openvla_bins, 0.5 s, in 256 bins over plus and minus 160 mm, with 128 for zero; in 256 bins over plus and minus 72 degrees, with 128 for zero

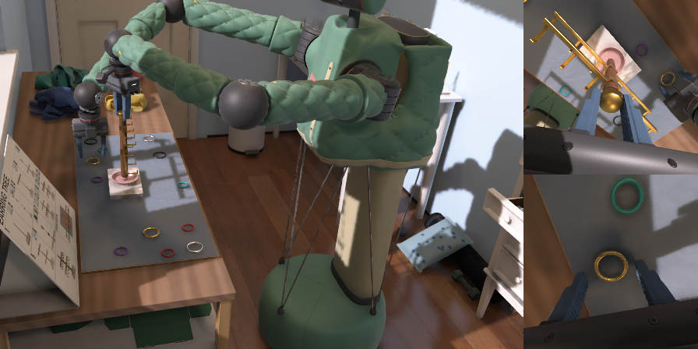R -572 -73 1953, -8 87 49, 95 -8 29, 62. L -416 -185 1732, -9 87 48, -76 -37 54, 26. Base. Camera 973, 8 -87 -49

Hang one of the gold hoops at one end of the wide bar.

127 141 135 128 128 128 143 128 128 128 128 128 128 38 128 128 128
